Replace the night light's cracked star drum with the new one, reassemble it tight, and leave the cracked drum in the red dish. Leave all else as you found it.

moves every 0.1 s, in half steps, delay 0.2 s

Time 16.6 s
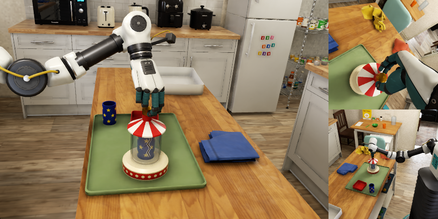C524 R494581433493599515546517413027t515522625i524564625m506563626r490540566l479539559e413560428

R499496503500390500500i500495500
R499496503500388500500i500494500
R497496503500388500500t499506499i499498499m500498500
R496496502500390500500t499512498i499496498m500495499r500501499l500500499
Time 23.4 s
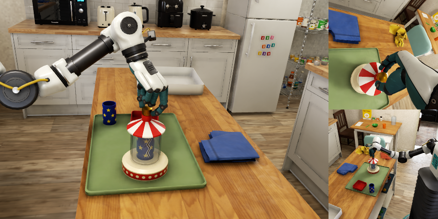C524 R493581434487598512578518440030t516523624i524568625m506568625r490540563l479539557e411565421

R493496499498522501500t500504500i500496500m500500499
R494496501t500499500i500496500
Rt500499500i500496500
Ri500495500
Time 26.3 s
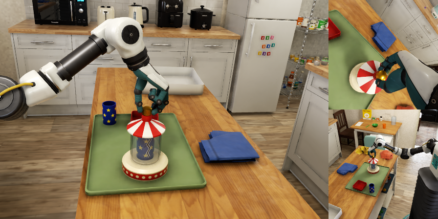C524 R492582433485598491588518543021t517529624i524563625m507565625r490541557l478541551e411564401

R496496500500390500500
R496496500500394500500
R496496500500398500500
R496496500500412500500t498509498i499494499m500497499
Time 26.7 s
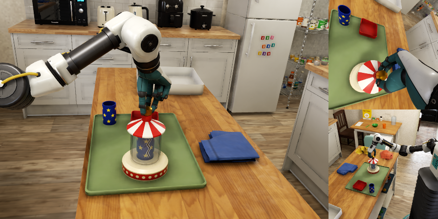C524 R492582433495598483531518594021t517529624i524563625m507565625r490543556l478542551e417556402

R496496502t500502500i500498500m500499500
R496496502500502500500t500498500i500501500m500501500
R498498501500550500500t500497500i500504500m500504500
R500498500500582500500t500497500
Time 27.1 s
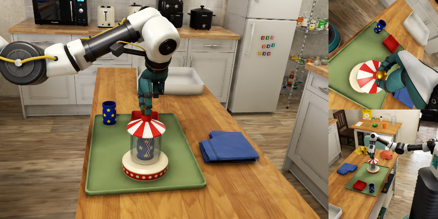C524 R492582433505598483476517595022t517528625i524564626m507566625r490543556l478542551e422547412

R499496498500598500500
R498494501502602499500t500499500m500499500
R498496501502606499500i500502499m500499500r500498502l501498502
R498496501500610500500t499500499r500499504l500499503
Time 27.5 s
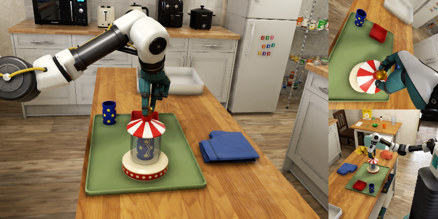C524 R492582433496598483525518595029t517525625i524568626m507569625r490543556l478542551e417555402

R500496500500612500500t498500500i500501500r500497504l501497504
R499496498500616500500m500501500r500499506l500499505
R497498497500620500500
R497498497500624500500r500500504l500500502
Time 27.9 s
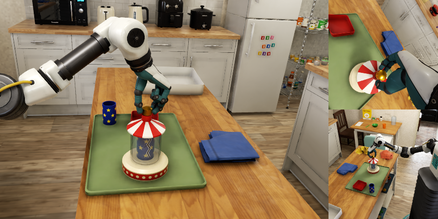C524 R492582433485599491585517550029t516525624i524569625m507568625r490541559l478540553e412564399

R497496497500624500500l501500502
R495496498500622500500r500500502
R496496500500612500500t500506500i500494500m500496501r500500502l501500502
R494496501498582501500l500500502
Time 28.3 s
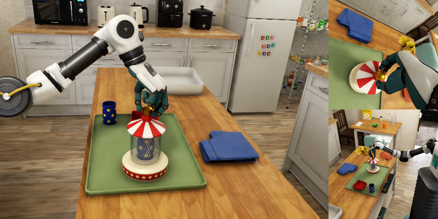C524 R492582433484599506593517467030t515525625i524569626m507569625r490540564l478539557e410568413

R496496500499548503500t500503500i500494500m500495501
R496496500499520503500t501500500i500498500m500494500
R497498499500492500500t501500499m500493499
R498498501500446500500t501505499i499496499m500498499
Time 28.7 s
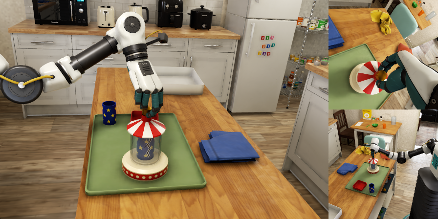C524 R492582433491599514557517420024t514527625i524565626m507566626r490540566l479539560e412563425

R497496503500408500500t501511497i499494498m500497498r500500499l500500499
R498496505500390500500t500515497i499493498m500497498r500500497l501500497
R498496505500388500500i499492498m499495498
R498496505500386500500t500515497i498491498r500500497
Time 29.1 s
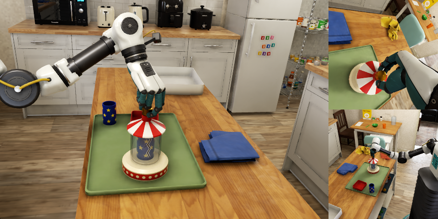C524 R492582433486599510579517442022t515526625i524564626m507563626r490540566l479539560e411566419

R495496504500388500500t501516495i498490497m499494497r500500497l501500497
R495496504500390500500
R495496504501390502500r500500497
R494494502503388501500m500494498r500500497l500500498
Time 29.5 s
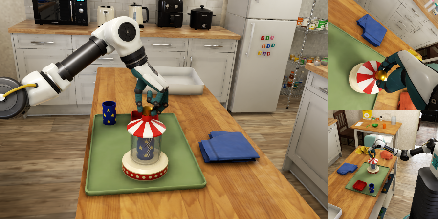C524 R492582433483599496597517517021t514528625i524564626m506563625r490540562l479539556e410566404

R494494501503390501500t501516496l500500498
R494494501500392500500r500501497l500500498
R492494501500392500500
R492494501500396500500
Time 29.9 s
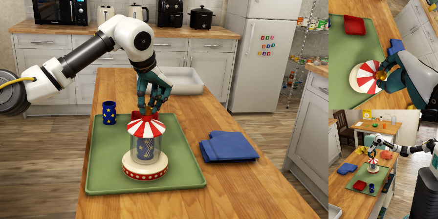C524 R492582433491598485555517582020t514528624i524564626m506563625r491540559l479539553e414559399

R494494501500404500500t500511497i499492498m501496499r499501499l500501499
R494494501500434500500
R494494501500470500500t501512497r499501499
Rt501512497r500501499l500501499
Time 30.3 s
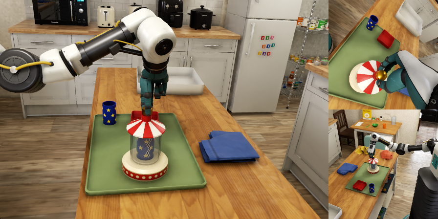C524 R492582433503599483486517597020t514528624i524564626m506563625r490541557l479540552e421549410

hold
Rr500502499
Rl500501500
hold
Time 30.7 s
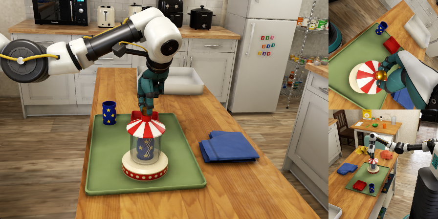C524 R492582433505599484473517595021t514528624i525564626m507563626r490542556l478541551e423546413

hold
R493494499499500498500
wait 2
R496494500500504500500t501511497i498493498
R496494500500516500500t501504499i499497499m500498499
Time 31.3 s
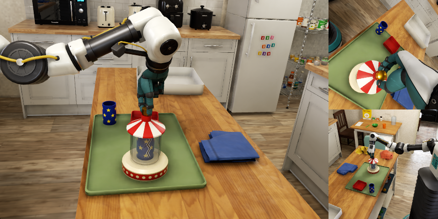C524 R492582433505599484473517595021t513528624i525564626m507563626r490543556l478542551e422546412

R496494500500546500500t500499500i500501500m500501500
R497494499497578499500t500497500i500503500m500503500
R499494498500598500500t501496500i500505500m500505500
R499496498500604500500t501495500i500506500m500505500r500498504l501498502
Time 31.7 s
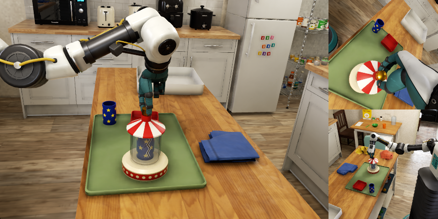C524 R492582433502599483487517598022t513527624i524564626m507564626r490543556l478542551e421549409

R500498500502606499500t502499500i500504500m499504499r500499503l500499503
R500498500502608499500i499501500r500498507l501498506
R498498501500612500500m500500499r500500504l500500504
R498496501500614500500m500499500r500500504
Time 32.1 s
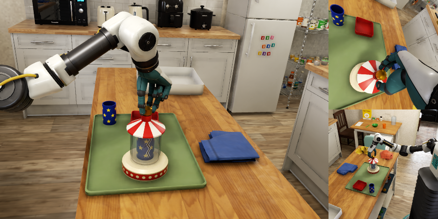C524 R492581433491598485556517581033t514522624i524570626m507570626r490542558l478541553e414559399

R497496499500620500500r500500502l500500502
R497496497500622500500r500500502
R497498497500622500500m500499500
R495498498501622502500r500499501l500500501
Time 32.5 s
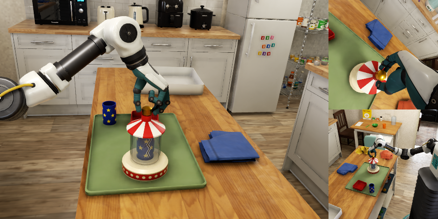C524 R492581433483599498598517514031t515524624i523570626m506570625r490542563l478540557e410566404

R495496498501616502500t500505500i500493499m500495500r500499502l501499502
R495496498498588501500
R494496501498554501500t500505500m500495500
R496496500498524501500t501500500i500501500m500495500
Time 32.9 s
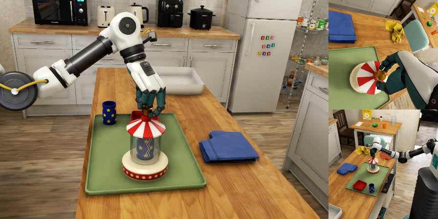C524 R492581433488598513573518434029t515524624i523568626m506569625r490541565l478540559e411566420

R496496500499502503500t501502500i499500500m500499500
R496496502500456500500t501507498i500497499m500498499r500500499l500500499
R499498503500414500500t501513497i499494499m500497498r500500497l500500497
R499498503500392500500l501500497
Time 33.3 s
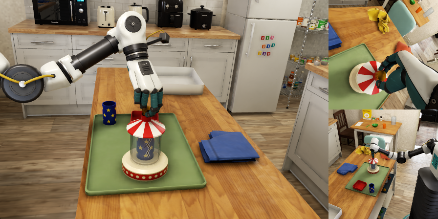C524 R492581433490599514556517419024t515526625i524565625m506564626r490541566l479539560e412563425

R499496503500388500500i499494498m500496498r500500497
R497496503500388500500t500513496i499493498m500495498r500500497l501501497
R497496503500388500500t500514496
R495496504500388500500r500500497
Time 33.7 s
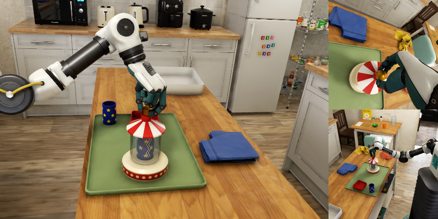C524 R492581433484599505595517474021t516528624i523564625m506564625r490540563l479539557e410567412

R495496504500388500500t499514496r500500497l500500498
R495496504500388500500l500500498
R494496502503390501500
R493496503501392502500m500494498r500501498l500501498
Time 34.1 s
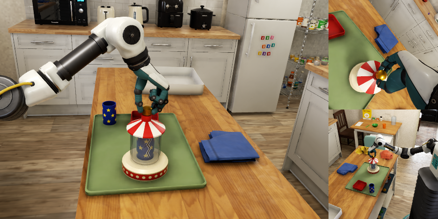C524 R492581433485598490584518551021t515529624i523564625m506564625r490540560l479540554e412564400

R494496501500392500500
R494496501500394500500t500511497m500495498
R494496501500400500500t500509498i500495499m500496499r499501499
R494496501500430500500t500504499i500498499m500498499
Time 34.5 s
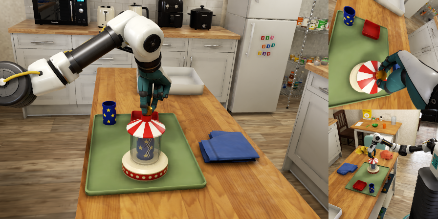C524 R492581433496598483524518595021t514529624i523564625m506565625r490541557l479541552e417555403

R494496501500472500500t500501500i500501500m500501500r500500501
R496496500499524498500t500498500i500503500m500503500r501499501
R497496499499566498500t500498500i500504500m500504500
R499496498500592500500
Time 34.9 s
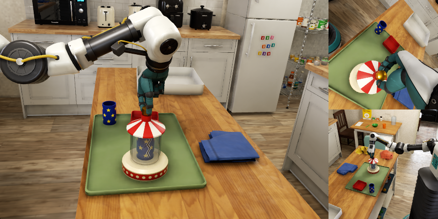C524 R492581433504599483475517595022t514527624i524564625m507565625r490542557l479541552e422546412

R500496500502602499500
R500496500502606499500
R498496501500608500500r499500501l500499502
R498496501500610500500t501499500i500501501r499500503l500499503
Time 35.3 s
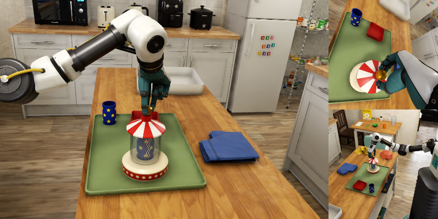C524 R492581433495598483532518593028t514525624i524568625m507569625r491541558l479541552e417556401

R498496501500612500500i500501500r499500504
R499496498500618500500m500501501r500500502l500501504
R498496496500620500500r500500502l500499504
R497496497500624500500r500500502l501499504
